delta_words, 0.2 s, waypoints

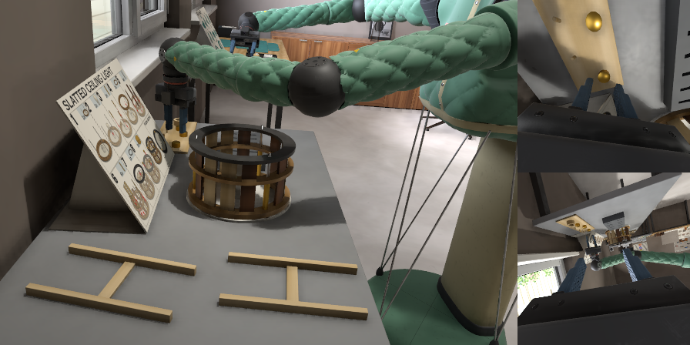R -42 286 1740, -8 42 -90, 100 -1 -10, 66. L -208 431 1250, 0 100 -1, 89 -1 -46, 38. Camera 1259, 3 41 91, 100 -8 0

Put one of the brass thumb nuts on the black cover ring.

R right 0 L down 8
